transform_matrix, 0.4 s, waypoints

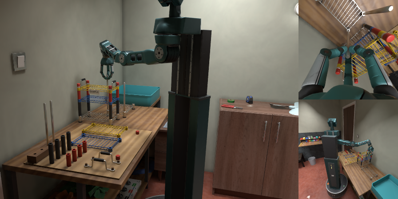R 21 -648 294, 0 0 -100, 67 74 0, 5, tips 0 -12 152, 9 5 152, -10 6 152. Base. Camera 1051 931 603, -66 -71 -24, -74 67 2
matrix: -0.744 0.669 0.000 0.021 0.669 0.744 -0.002 -0.648 -0.001 -0.001 -1.000 0.294; gripper: 0.005; thumb: 0.000 -0.012 0.152; index: 0.009 0.005 0.152; middle: -0.010 0.006 0.152
base: 0.000 0.000 0.000

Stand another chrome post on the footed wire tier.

matrix: -0.743 0.669 0.000 0.021 0.669 0.743 -0.001 -0.648 -0.001 -0.001 -1.000 0.284; gripper: 0.012; thumb: 0.000 0.008 0.140; index: -0.016 -0.009 0.133; middle: 0.013 -0.010 0.133
